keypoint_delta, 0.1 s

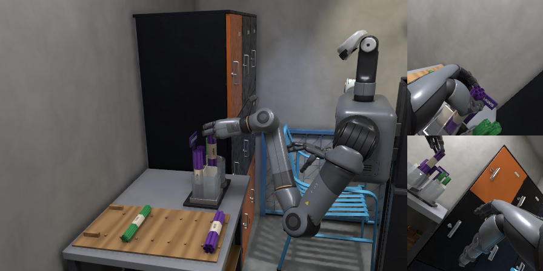R 397 601 1483, -74 62 27, -58 -78 22, 96, tips 17 -13 122, 29 106 123, 6 107 125, -18 107 121. L 19 368 1242, -45 38 81, 87 1 49, 31, tips 17 -23 123, 26 -71 124, 6 -70 125, -14 -43 57. Base. Camera 663, -1 30 95, 100 4 0

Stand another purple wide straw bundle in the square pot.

R500500500t500500500 L502545503486500492512500507t501488497i499507499m500506498r500501501 B500500500
